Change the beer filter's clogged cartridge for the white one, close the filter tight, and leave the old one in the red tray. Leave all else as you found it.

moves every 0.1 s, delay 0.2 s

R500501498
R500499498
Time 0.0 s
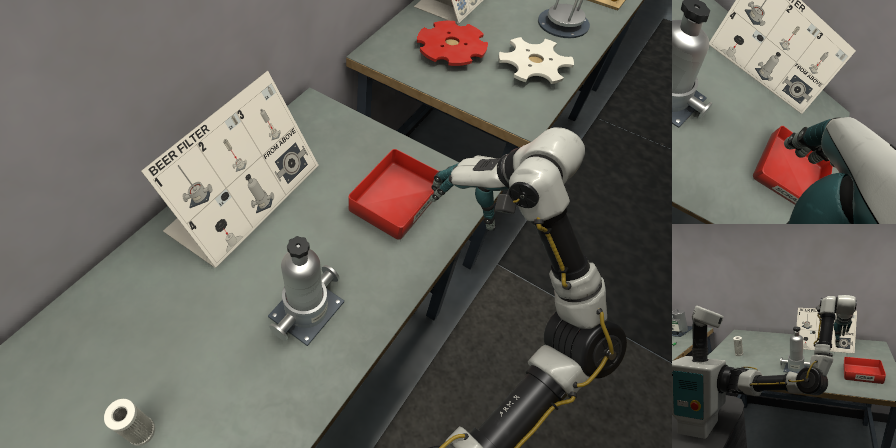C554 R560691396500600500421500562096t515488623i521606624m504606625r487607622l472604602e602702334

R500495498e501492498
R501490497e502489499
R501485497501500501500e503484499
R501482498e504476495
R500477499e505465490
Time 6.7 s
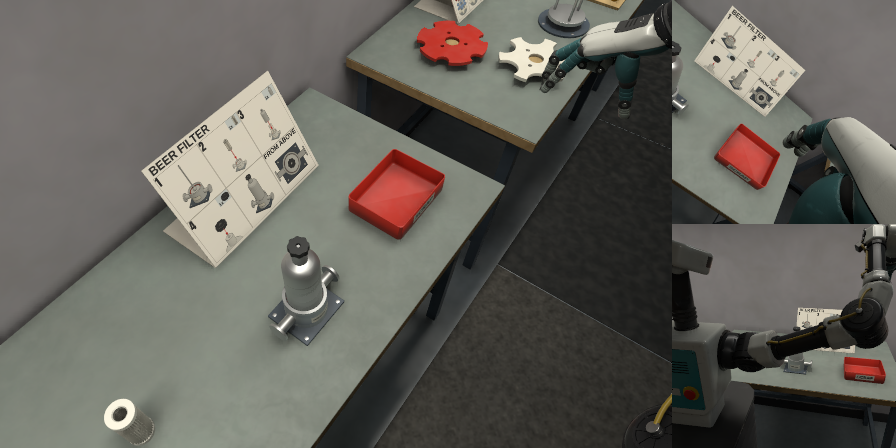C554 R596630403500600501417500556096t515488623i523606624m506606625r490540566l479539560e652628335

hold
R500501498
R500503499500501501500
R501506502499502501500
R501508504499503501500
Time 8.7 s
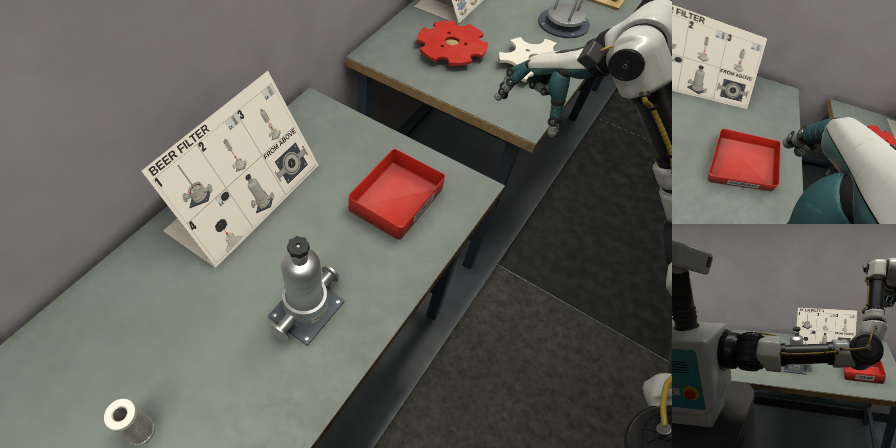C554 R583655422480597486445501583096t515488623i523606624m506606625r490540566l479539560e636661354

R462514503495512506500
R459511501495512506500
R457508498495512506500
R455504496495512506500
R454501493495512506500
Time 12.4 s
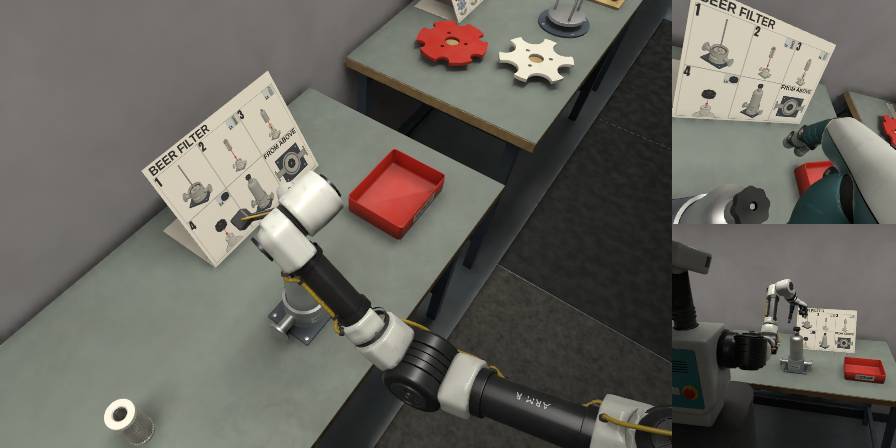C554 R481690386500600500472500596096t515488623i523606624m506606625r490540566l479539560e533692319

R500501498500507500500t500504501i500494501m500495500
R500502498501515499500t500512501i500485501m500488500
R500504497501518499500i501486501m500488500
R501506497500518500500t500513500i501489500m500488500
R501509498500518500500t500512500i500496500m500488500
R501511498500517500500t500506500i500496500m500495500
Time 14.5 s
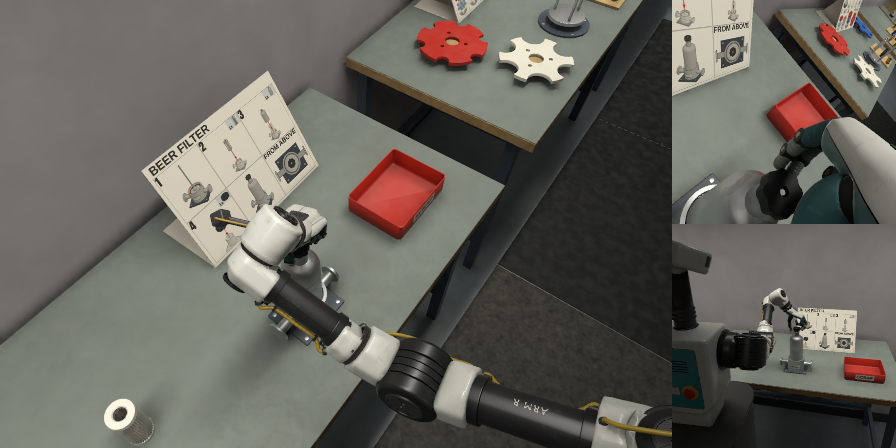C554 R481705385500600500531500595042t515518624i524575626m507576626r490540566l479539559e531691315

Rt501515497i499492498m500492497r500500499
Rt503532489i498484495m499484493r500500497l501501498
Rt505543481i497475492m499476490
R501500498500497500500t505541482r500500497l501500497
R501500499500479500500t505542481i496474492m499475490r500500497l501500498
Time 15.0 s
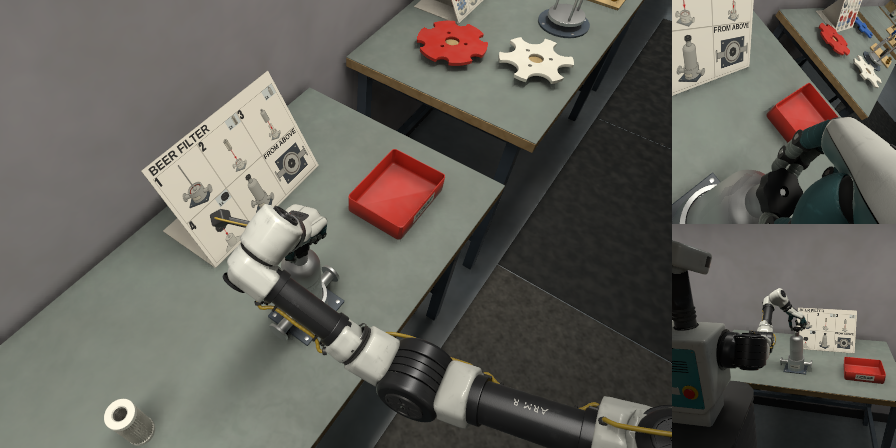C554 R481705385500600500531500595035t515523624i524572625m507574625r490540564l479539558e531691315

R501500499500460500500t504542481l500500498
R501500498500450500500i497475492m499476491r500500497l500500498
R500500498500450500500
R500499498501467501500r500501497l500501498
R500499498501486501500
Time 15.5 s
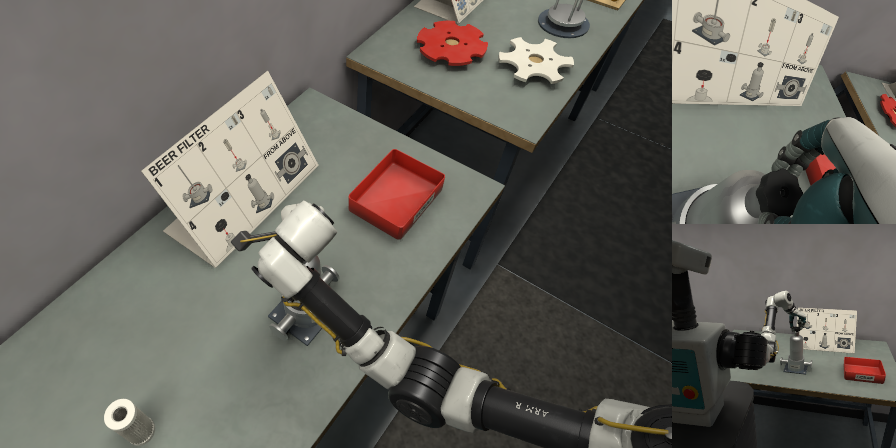C554 R482705385501600500473500596034t516523624i524571625m507573625r490540560l479539555e536700315

hold
Rr500501498l500501498
Rt503536486i497481494m498481493
R499501501t501515497i499492499m499492498r500500499l501500500
R498503503t500499500i500501500m500501500r500499501l500499501
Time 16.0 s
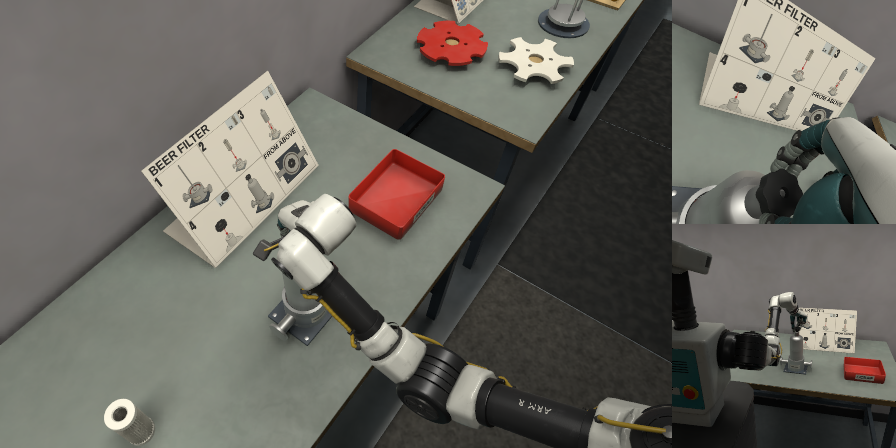C554 R482705385500600500453500588034t515522624i525571625m507573625r490541557l478541552e539704318

R497504506t501498500i500504500m501504500
R496506509t501498499i500507500m501506500r500500501l500500501
R501506514500498500500t501495499i500510500m500509500r500500503l500500502
R507504519500495500500i499507500m499505500r500499504
R504503523500493500500t499506500l501498503
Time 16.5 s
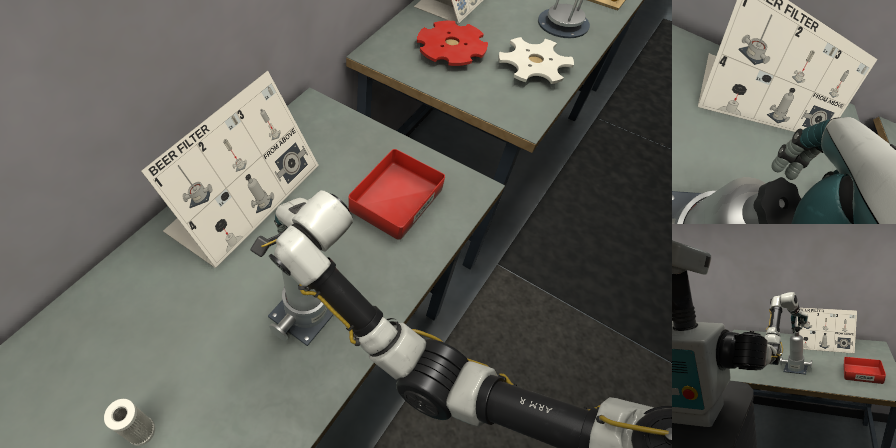C554 R480706388500600500453500588052t515509624i525575625m508577625r490540558l478540553e539702319

R494503525501493500500t498511500i499501500r500500502l501498503
R481502517501493501500t501515500r500500502l501499503
R473501505501493501500t505515500r500500502
R473500489501493500500t508512500r500500502l500500502
R478501478501494500500t509506501r500500502
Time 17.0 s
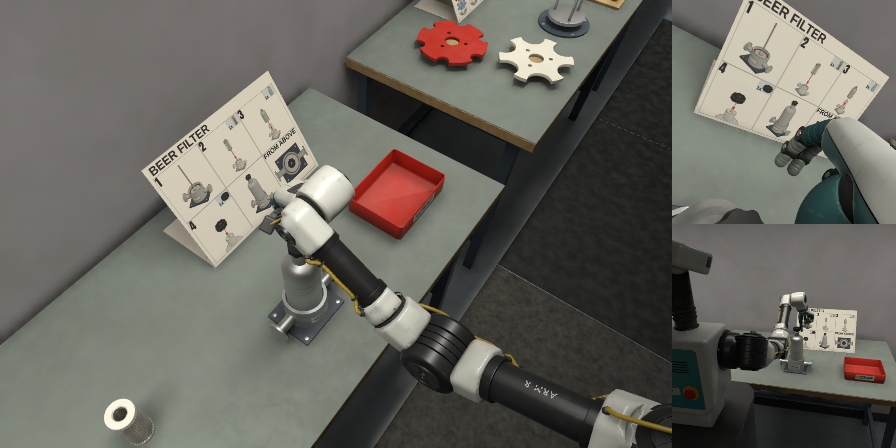C554 R478706399500600500442500581054t508511623i524581625m506581625r490540563l479539557e541696327

R491502472500494500500t509499501
R504503471500493500500t507494501r500501501l500501501
R516503479500493500500t503492501r500501501
R523503488500493500500t500490501
R523501501500494500500t497491501
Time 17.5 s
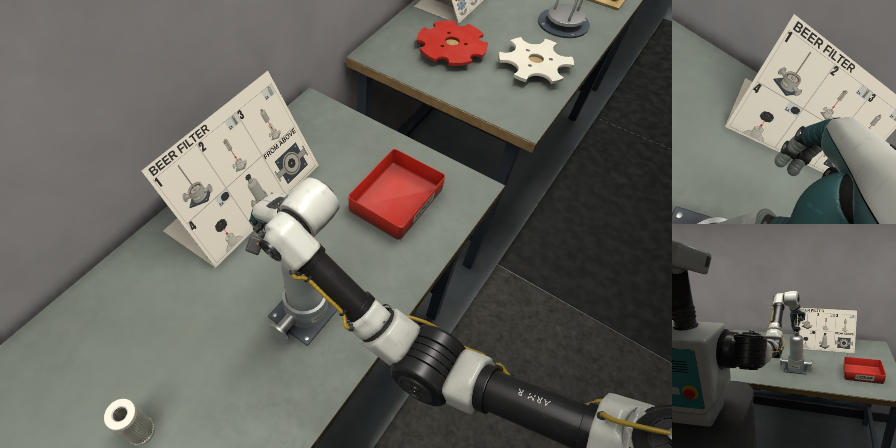C554 R471706388500600500431500573044t520521624i524581625m506581625r490540565l478539559e537696322

R520501512500493499500t493491500
R511501520500493499500
R500500525500493500500
R487500520500493500500t490511500
R475500511501493501500t492518500
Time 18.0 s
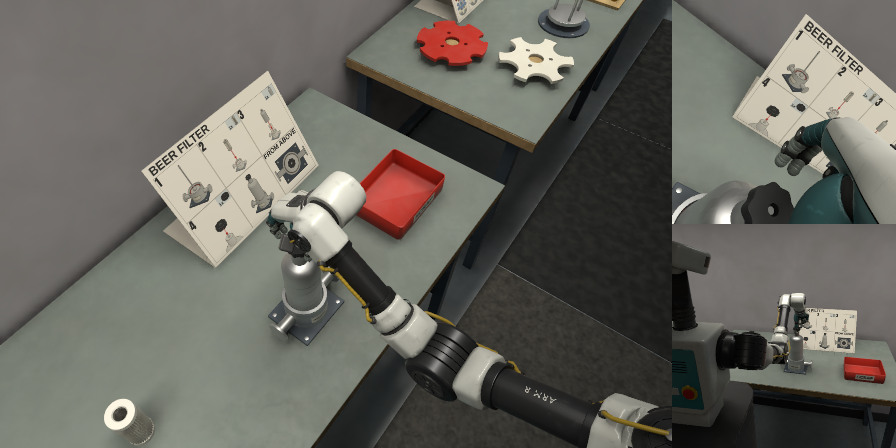C554 R479706392501600500423500564067t523499624i524581625m506581625r490540566l478539559e544701326

R471500495501493501500t498517500
R476500481500493500500t504514500
R487501473500493500500t508508500
R500501470500494500500t510500501
R513503475500494500500t509495502
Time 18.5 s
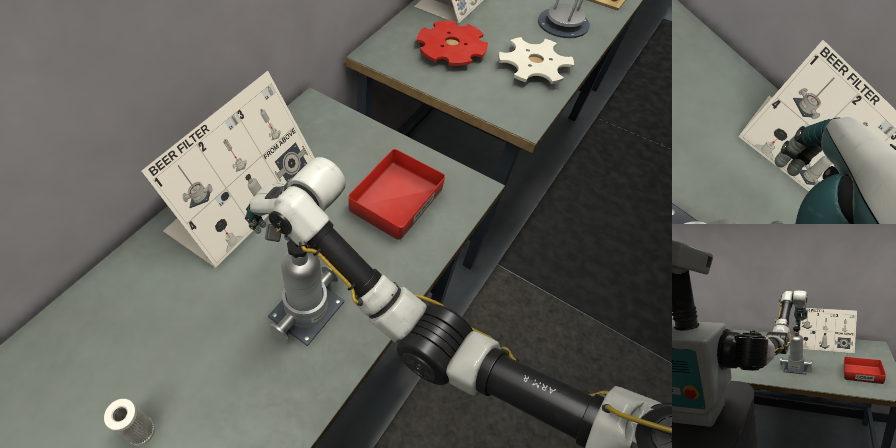C554 R468706393500600500415500552044t507521623i524581625m506581625r490540566l478539559e539691328

R523503483500493500500t506490502
R526503497500493500500t502488501
R523502509500493500500t498488501
R515502518500493499500t493489500
R505502524500493499500t491492500
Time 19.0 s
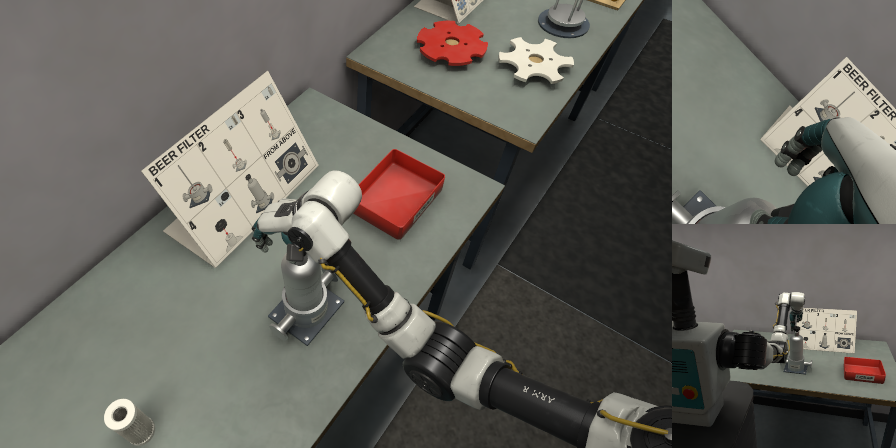C554 R475705384499600500409499541046t526519624i524581625m506581625r490540566l478539559e543700326

R491502522500493500500t489501500
R480501514500493500500t489510500
R473501499500493501500t490515500
R473500485501493501500t497515500
R483500475501493500500t502513500
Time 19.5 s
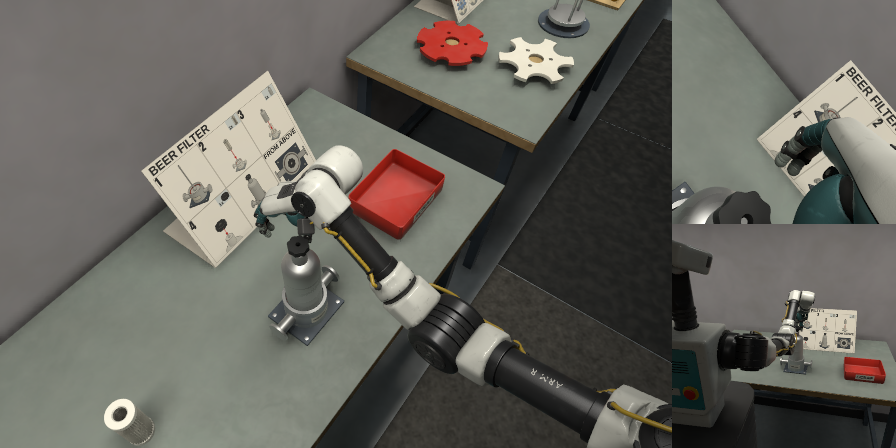C554 R473706394501600500404501529063t511503624i524581625m506581625r490540566l478539559e544691333

R496501470500493500500t508509501
R510502473500493500500t509502501
R521502479500493500500t509496501
R526503492500494500500t507491501
R526503505499494500500t503487501
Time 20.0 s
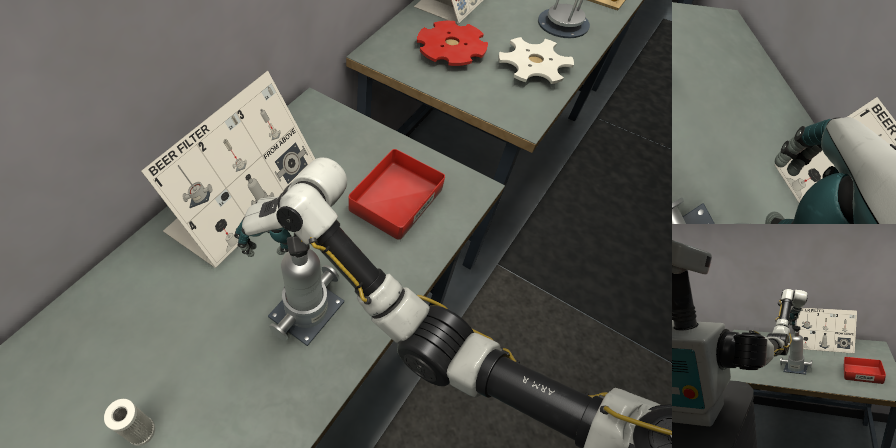C554 R468705382499600501401499515040t513526623i524581625m506581625r490540566l478539559e540692329

R519503516499493499500t498487501
R509503523500493499500t493488501
R496502524500493500500t491491501
R484502518500493501500t487501500
R476502503500492501500t488510500
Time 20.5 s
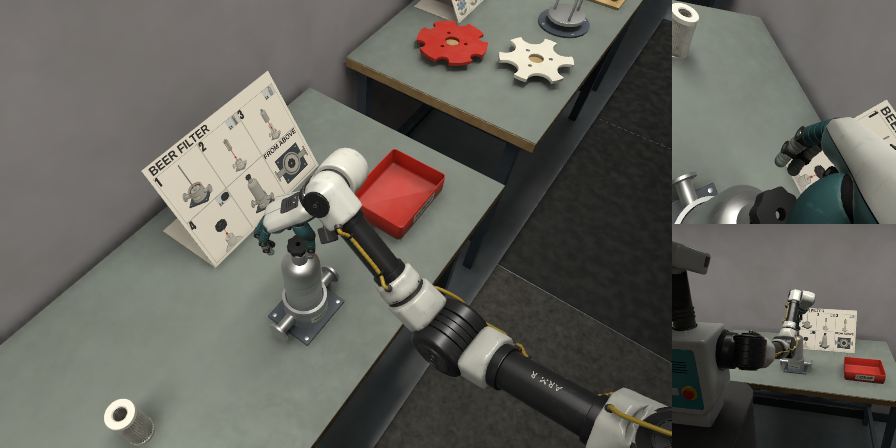C554 R477705387500600500400500503063t527503624i524581625m506581625r490540566l478539559e546694334

R474500488501492500500t490514500
R481499476501493500500t497515500
R491500470500493501500t503513500
R506501472500493500500t509508501
R518502478500494500500t510501501
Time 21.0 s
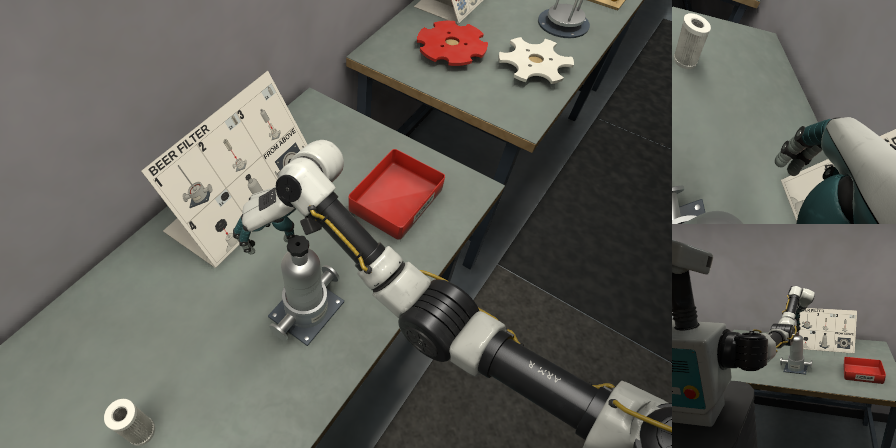C554 R466705386500600500401500489051t503515623i524581625m506581625r490540566l478539559e540681334

R526503489500494500500t510496501
R528503501499493499500t508491501
R523504513499493499500t503489501
R515503520499494500500t498489501
R513502518500496500500t493492501
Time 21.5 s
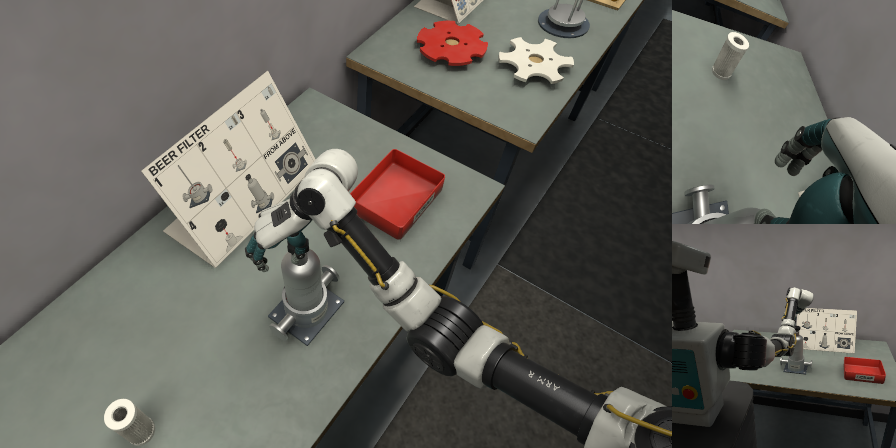C554 R475705379500600500403500476045t522521624i524581625m506581625r490540566l478539559e544692333

R512500509t491498500
R509497501500499500500t493501500
R505494499t497503500
R502495499
R501498498t501503500
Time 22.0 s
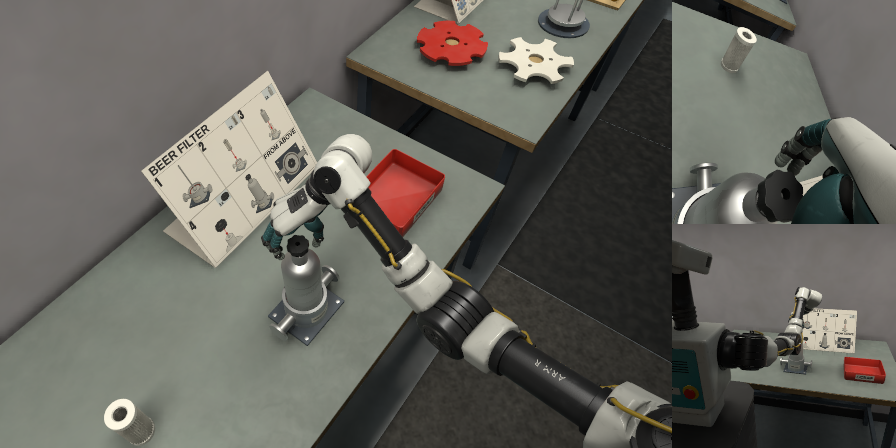C554 R481704385499600500404500471055t515510624i524581625m506581625r490540566l478539559e548690338

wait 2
Rt500504500i500495500m500495500
Rt500512500i500488500m500488500
Ri500488500m500488500
Rt500511500i500488500m500488500
Rt500504499i500499499m500499499
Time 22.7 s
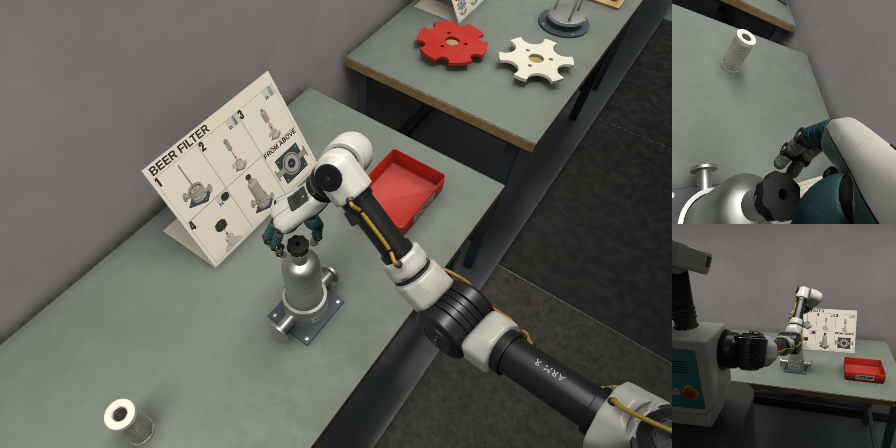C554 R481703385499600500404500471043t515517625i524575625m506575625r490540566l478539559e548689339

Rt501512497i499497498m500497497r500500498l501500498
Rt502521495i499494498m499493497r500500497
Rt502521495i499492498m499491497l501500497
R500499498500499500500t502521495i499490498m500489497r500500497
R500497498500493500500i498489498r500500497l501500498
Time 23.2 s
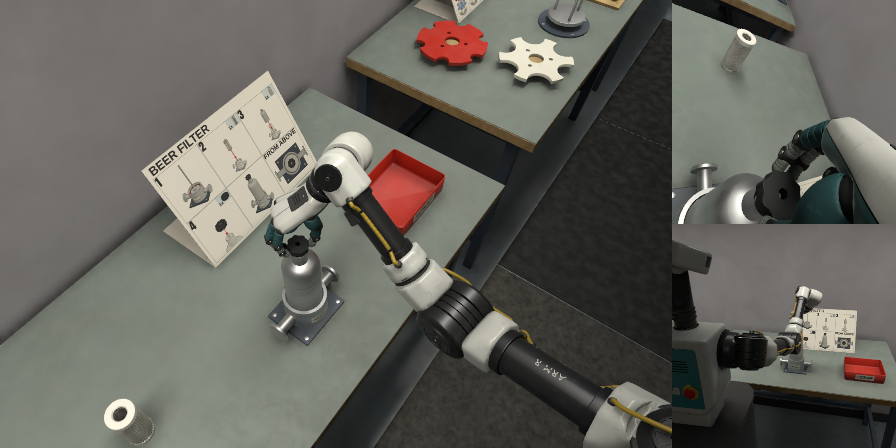C554 R481704385500600500404500471037t515520624i524572625m506572625r490540564l479539558e548689339

R500495498500487500500r500500497l500500498
R500496498500489500500t501521495r500500497l500500498
hold
Ri499490498r500501497l500501498
hold
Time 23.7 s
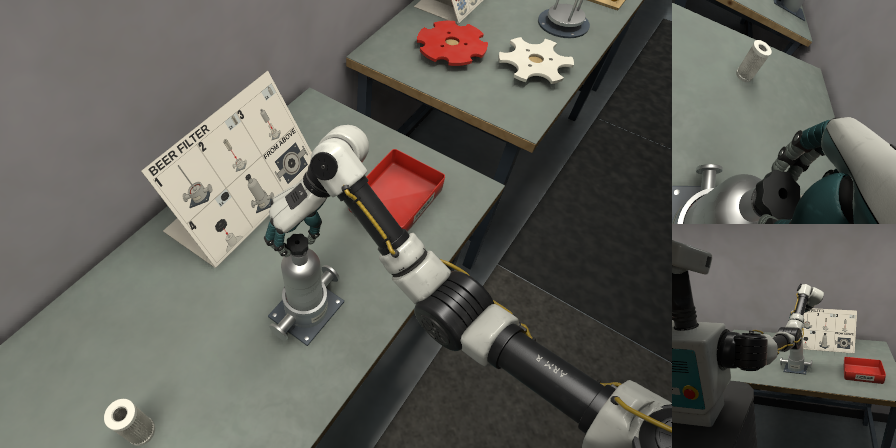C554 R481702386500600500409500459036t516520624i524571625m506572625r490540560l479539555e547684340

R501499498
R501489498501505500500r499501498l500501498
R501477499501510500500
R508471501500514500500
R516473504500517500500
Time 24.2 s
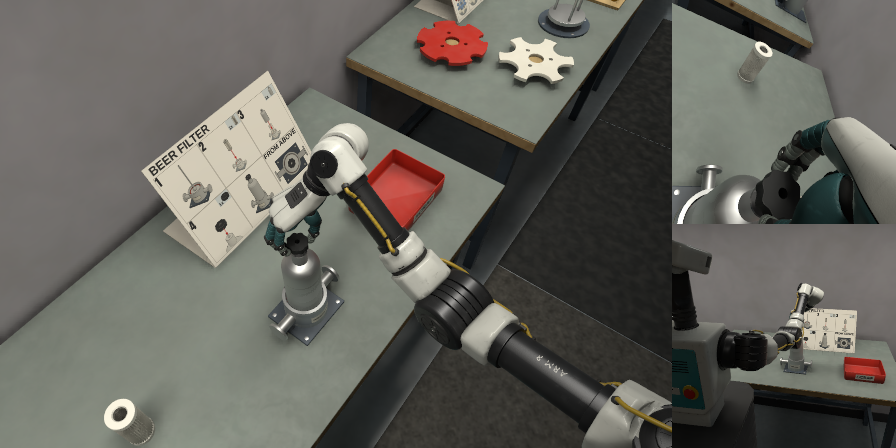C554 R481700386500600500408500460036t515520624i524571625m506572625r490541557l479541552e547684340

R525493509500519500500
R531516511500519500500
R532531511500519500500
R530535510500518500500
R528536509500518499500
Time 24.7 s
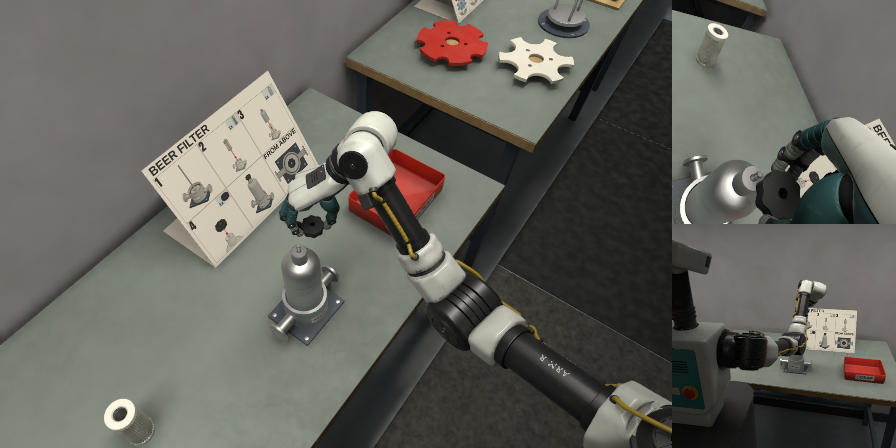C554 R491694390500600500400500491036t515520624i524571625m506572625r490542556l478541551e554692342

R527537509500519499500
R525538509500518500500
R524539509500518500500
R524539508500518500500
R524541507500519500500
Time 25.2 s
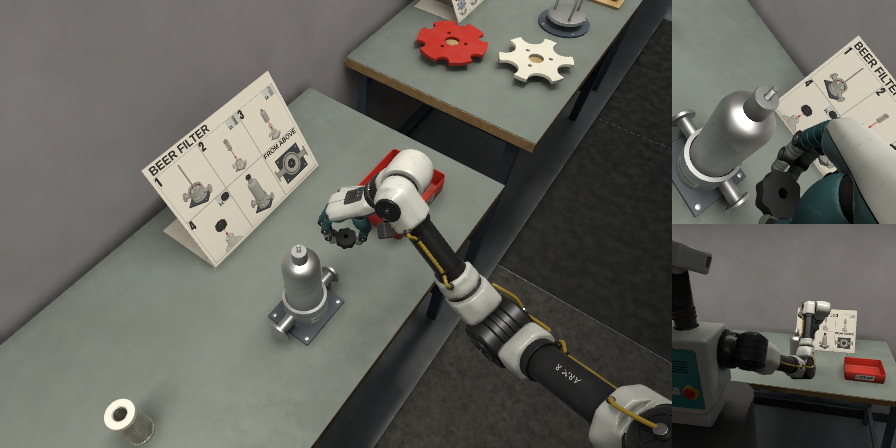C554 R506714396500600500403500526036t515520624i524571625m506572625r490542556l478541551e574710341

R523541507500519500500
R521541507500518500500
R522544508501518499500
R522545508501517499500
R520548506500514500500
